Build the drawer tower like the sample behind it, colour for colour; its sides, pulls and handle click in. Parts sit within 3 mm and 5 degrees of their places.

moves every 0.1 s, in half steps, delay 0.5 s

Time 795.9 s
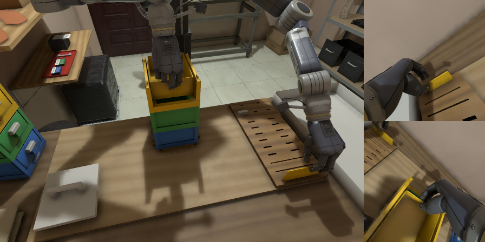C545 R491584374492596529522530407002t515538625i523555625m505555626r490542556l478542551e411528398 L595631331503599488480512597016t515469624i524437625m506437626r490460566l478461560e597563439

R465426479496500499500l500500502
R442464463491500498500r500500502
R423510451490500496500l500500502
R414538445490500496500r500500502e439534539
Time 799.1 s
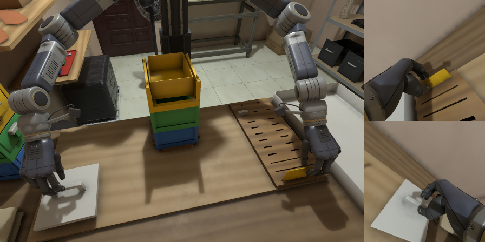C545 R411628316502600491524491403026t515526624i523567625m506567625r490541566l478539560e393563421 L594635331503599488480512597016t515469624i524437625m506437626r490460566l478461560e596563438

Lt500495500i500506500m500506500
Lt500495500i500506500m500505500
L500492503t501496499i499502499m500502499
L502484504t501490496i498505498m500504497r500500498l501499498
L499468504t502483493i498507496m500507495r500500497
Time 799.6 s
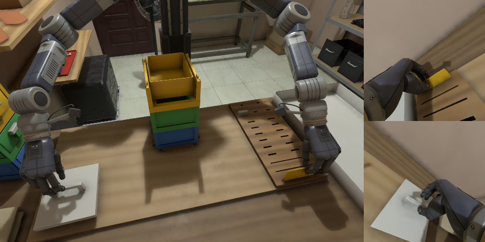C545 R411628316502600491524491403026t515526624i523567625m506567625r490541566l478539560e393563421 L594635331503599488480512597005t515463625i524443626m506443626r490460566l478461560e596563438

L499450504t502481492l501499497
L492432506t502480492i498508496m499508496r500500497
R500498503 L479416511t502481493i498509496m499509496r500500497l500500498
L462410517l500500498e524462506
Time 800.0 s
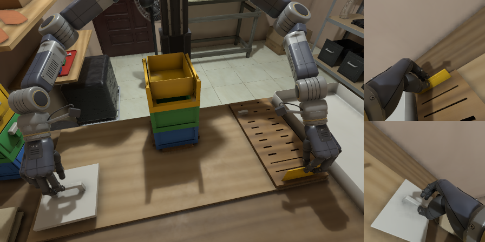C545 R411628316502600491524491403026t515526624i523567625m506567625r490541566l478539560e393563421 L594634331503599488480512597000t515462625i524448626m506447626r490460566l478461560e596563438

L447414522r500500497l500500498e520462502
L433424525501500499500e511468497
L422432529r500499497l500499498e502476491
L416438529501500499500e497476486
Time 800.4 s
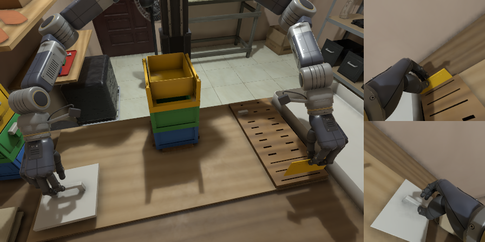C545 R411628316502600491524491403026t515526624i523567625m506567625r490541566l478539560e393563421 L593623332503599488480512597000t515460624i524447626m506447625r490460562l479460556e600560440

L415440530e492476482
L416440532500502497500r500499498l500499498e488472475
L418440533
L418442530
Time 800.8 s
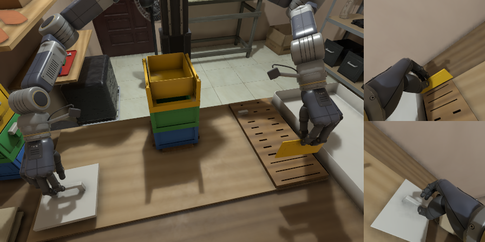C545 R411628316502600491524491403026t515526624i523567625m506567625r490541566l478539560e394563421 L581605336504599488479512597000t515460624i525447625m507447625r490460559l479460554e605552441

L418442530501500499500t503482493r499498499
L418440530e466466460
L418440530e462462459
L418440530501500499500e460460461
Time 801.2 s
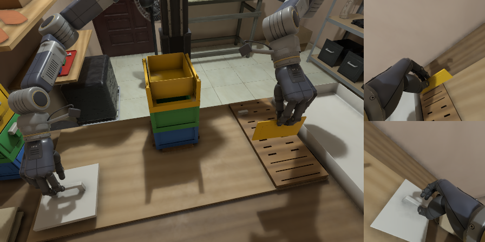C545 R411628316502600491524491403026t515526624i523567625m506567625r490541566l478539560e394563421 L562592342505599488480513597000t515460624i525447625m507447625r490459557l478459552e604547438

L418442533
L418440533
L418440533501500499500
L419440531e435458464
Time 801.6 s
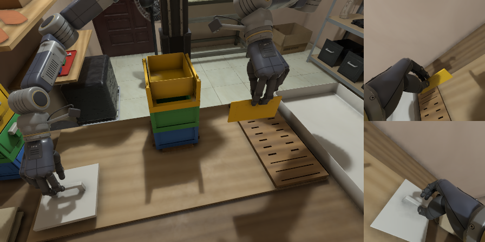C545 R411628316502600491524491403026t515526624i523567625m506567625r490541566l478539560e394563421 L544579348506599488480513597000t515460624i525447625m507447625r490457556l478458551e599541431

L419440531501502499500e435454470
L420440530
L419440531
L418454530500500497500
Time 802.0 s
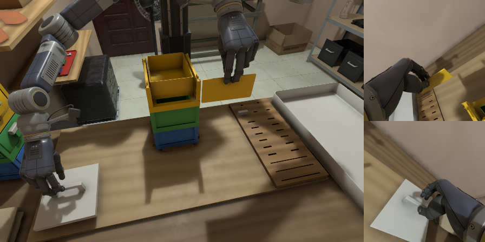C545 R411628316502600491524491403026t515526624i523567625m506567625r490541566l478539560e394563421 L526566355507599489480512597000t515460624i525447625m507447625r489457556l478458551e589533423

L416480532
L435512527e440500488
L464540516e473512494
L488548508
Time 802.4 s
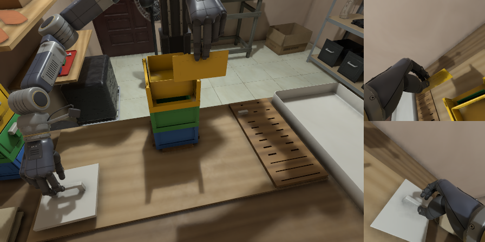C545 R411628316502600491524491403026t515526624i523567625m506567625r490541566l478539560e393563421 L508554361508599490481512598000t515460624i525447625m507447625r489457556l478458551e575524416

L502536504
L504522504
L503514503
L500508503
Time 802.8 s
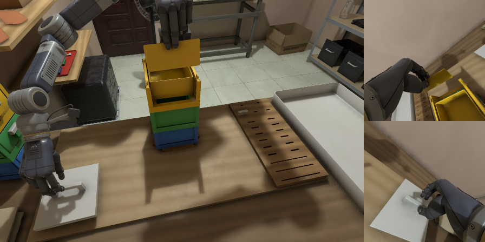C545 R410628316502600491524491403026t515526624i523567625m506567625r490541566l478539560e393563421 L492552366510599490481512597000t515460624i525447625m507447625r489457556l478458551e559520412

hold
hold
hold
hold
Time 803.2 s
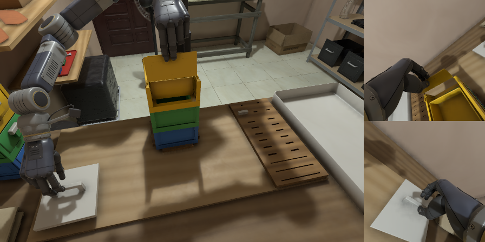C545 R411628316502600491524491403026t515526624i523567625m506567625r490541566l478539560e394563421 L491559367510599490481512598000t515460624i525447625m507447625r489457556l478458551e558524411

hold
L503498506
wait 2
L503498503
hold
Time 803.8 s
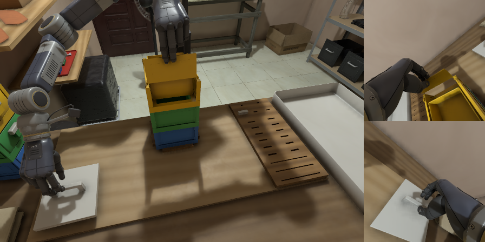C545 R411628316502600491524491403026t515526624i523567625m506567625r490541566l478539560e394563421 L491560366510599490481512598000t515460624i525447625m507447625r489457556l478458551e558525411

hold
L501498501504496496500
L503498500507494493500
L500500500505496494500
L500504503
L503508503
L504512504
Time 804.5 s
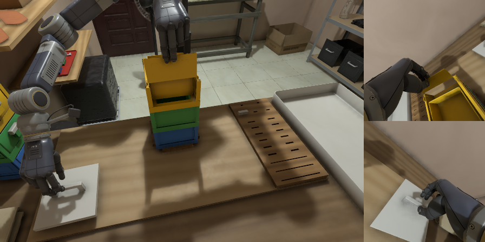C545 R411628316502600491524491403026t515526624i523567625m506567625r490541566l478539560e394563421 L491560367510599490481512598000t515460624i525447625m507447625r489457556l478458551e558525411

L503514503
L500514503
L500510503
L500506503500500503500
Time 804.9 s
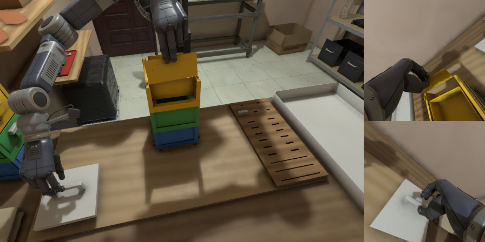C545 R411628316502600491524491403026t515526624i523567625m506567625r490541566l478539560e394563421 L491560366514599494479509597000t515460624i525447625m507447625r489457556l478458551e555524411

L504506504499500507500
L509506505498500509500
L509508505498500509500
L507508504499500507500
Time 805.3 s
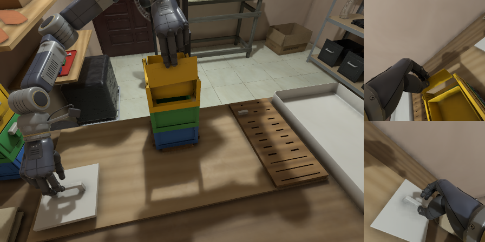C545 R411628316502600491524491403026t515526624i523567625m506567625r490541566l478539560e394563421 L491563366514599494479509597000t515460624i525447625m507447625r489457556l478458551e555526411

L504506504
hold
hold
hold
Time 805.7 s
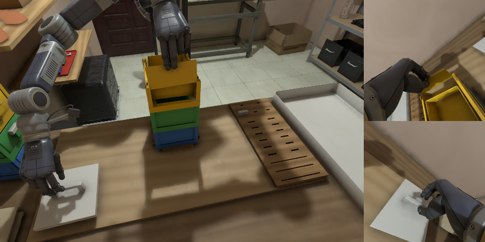C545 R411628316502600491524491403026t515526624i523567625m506567625r490541566l478539560e394563421 L491565366510599493479509597000t515460624i525447625m507447625r489457556l478458551e558528411

L501506501
L501516501500498500500e500502500
L501528501t504481493
L502536504
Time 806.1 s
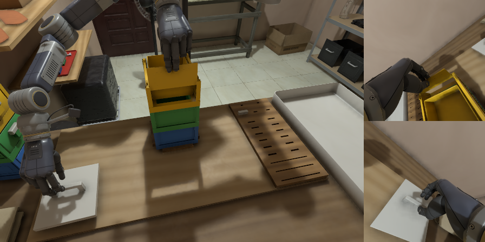C545 R411628316502600491524491403026t515526624i523567625m506567625r490541566l478539560e394563421 L492567367507599493478509597000t515460624i525447625m507447625r489457556l478458551e560530411

L502544504
L503544503
L503536503
L503526503
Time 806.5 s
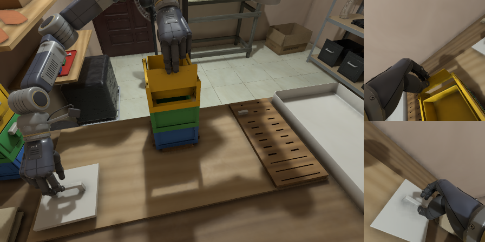C545 R411628316502600491524491403026t515526624i523567625m506567625r490541566l478539560e394563421 L492568367507599493478509597000t515460624i525447625m507447625r489457556l478458551e559530411

L500514503
L500504503
hold
hold
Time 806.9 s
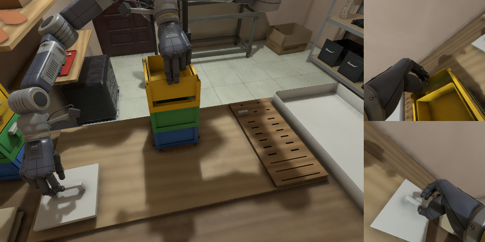C545 R411628316502600491524491403026t515526624i523567625m506567625r490541566l478539560e394563421 L492578367507599493478509597000t516460625i525447625m507447625r489457556l478458551e560535412

Lt502490497i498505499m499505498
Lt500501500i500501500m500501500
Lt500501500i500499500m500499500
Lt500502500i500497500m500497500
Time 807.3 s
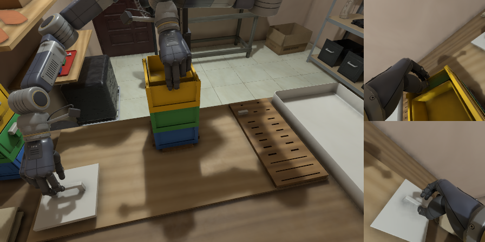C545 R411628316502600491524491403026t515526624i523567625m506567625r490541566l478539560e394563421 L492581367507599493478509597000t516460625i525447625m507447626r489457556l478458551e560537412

Lt500503500i500496500m500496500
Lt500506499i500493499m500493499r500501502l500501501
L503498503r501504504l500500503
Lt500503500i499496500m500497500r500501505l500501503
Lr500501503l501502506
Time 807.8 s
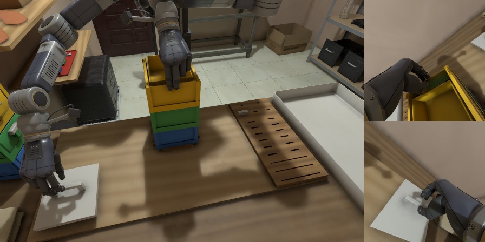C545 R411628316502600491524491403026t515526624i523567625m506567625r490541566l478539560e394563421 L492581367507599493478509597001t515462625i525446626m507446626r489457556l478458551e560537412

Lr500499505
L503492503l500500503
L503482503l501500502e499486499
L503468503r500500502e501478499
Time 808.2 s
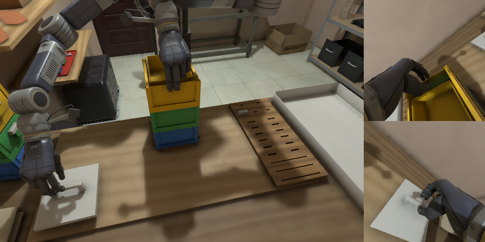C545 R411628316502600491524491403026t515526624i523567625m506567625r490541566l478539560e394563421 L492582367507599493478509597013t515467624i525440625m507439625r490459559l478459553e560537412

L503452503e501474499
L503450503500502500500r500501501l500500501
L503460503r500501501
L504476501
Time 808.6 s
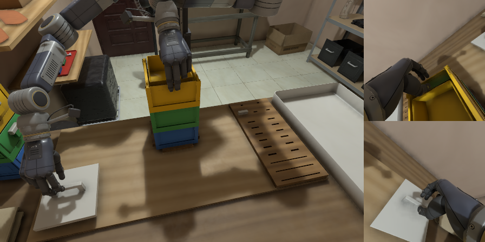C545 R411628316502600491524491403026t515526624i523567625m506567625r490541566l478539560e394563421 L492581367507599493478509597014t515468625i524439626m507439626r490459564l478460558e560537412

hold
L503498503
hold
L502498504
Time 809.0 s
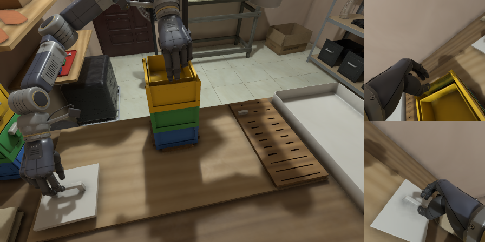C545 R411628316502600491524491403026t515526624i523567625m506567625r490541566l478539560e393563421 L492571367507599493478509597014t515468625i524439626m507439626r490459565l479461559e560532411

Lt500501500i500498500m499501499
Lt499510502i499487503m499507494
Lt500526502i497471502m499518476
Lt500537499i493463498m500515462
Lt501534496i495470495m501507461
Li494483496m501501477
Lm500501490
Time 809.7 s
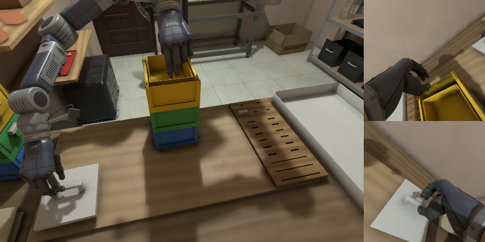C545 R411628316502600491524491403026t515526624i523567625m506567625r490541566l478539560e393563421 L492570366507599493478509597014t515468625i524439626m507439625r490460566l479461560e560530411

Lm500500495
hold
hold
hold
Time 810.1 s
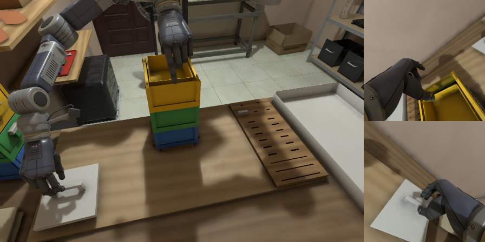C545 R411628316502600491524491403026t515526624i523567625m506567625r490541566l478539560e393563421 L492570366507599493478509597059t515503625i518401626m506457586r490460566l479461560e560530411

hold
hold
hold
L503488503t499487502i500506502
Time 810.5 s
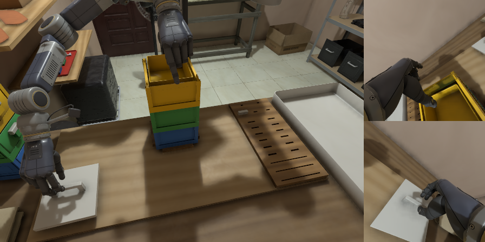C545 R411628316502600491524491403026t515526624i523567625m506567625r490541566l478539560e393563421 L492570366507599493478509597072t515512623i515394624m506456575r490460566l479461560e560530411

L503472503t499482502i500511502
L507448504499502499500t500484501i500512501
L514434505499508499500t500489500i500511500e513464504
L537450510500520500500t500489500i500510500e547476511
L563484515503530500500t500493500i500511500e584502521
L576522515503536500500t500497500i500501500e602526531
L576546515501538499500t501492499i501504500m500500498r500500499l500500499
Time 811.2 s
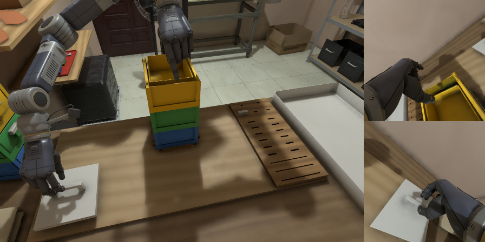C545 R411628316502600491524491403026t515526624i523567625m506567625r490541566l478539560e393563421 L493566366507599493479509597054t515499625i515403626m506456575r490460566l479461560e560529411

L571558517501538499500t500498500i500504500m500501500r500500501l501500500
L569558517501538499500t500497500i500507500m500500499r500500499l500500499
L567560521501538499500t500502500i500502499m500500501r500500501l500500501e585550567
L567560524501538499500t500497500i500504500r500500499l500501500e579546576
